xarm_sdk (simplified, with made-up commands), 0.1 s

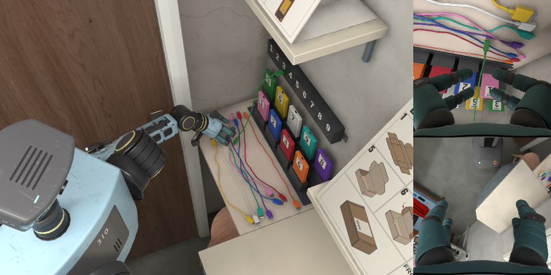R 329 -82 565, 0 0 -100, 0 100 0, 112, tips 19 -66 131, 19 66 131, -19 66 131, -19 -66 131. L 80 649 101, 44 57 -69, -85 52 -11, 26, tips 19 21 109, 19 -21 109, -19 -21 109, -19 21 109. Base. Camera 502 -124 1240, -34 50 -80, 87 49 -6
right.set_servo_cartesian([329.5, -82.1, 564.8, -180.0, -0.1, 180.0])
right.set_gripper_position(850)
right.move_thumb(18.6, -65.8, 131.2)
right.move_index(18.6, 65.7, 131.2)
right.move_middle(-18.6, 65.7, 131.2)
right.move_ring(-18.6, -65.7, 131.2)
left.set_servo_cartesian([80.3, 649.1, 101.2, -171.2, 45.4, -115.1])
left.set_gripper_position(199)
left.move_thumb(18.6, 21.1, 109.4)
left.move_index(18.6, -21.2, 109.3)
left.move_middle(-18.6, -20.8, 109.5)
left.move_ring(-18.6, 20.9, 109.3)
base.move(0.0, 0.0, 0.0)

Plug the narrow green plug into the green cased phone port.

right.set_servo_cartesian([329.6, -81.5, 564.8, -179.9, -0.1, 180.0])
left.set_servo_cartesian([89.9, 663.0, 56.5, -180.4, 45.1, -125.6])
left.set_gripper_position(201)
left.move_thumb(18.6, 21.5, 109.3)
left.move_index(18.6, -21.2, 109.2)
left.move_middle(-18.6, -20.8, 109.4)
left.move_ring(-18.6, 20.6, 109.2)
base.move(0.1, 0.1, 0.0)
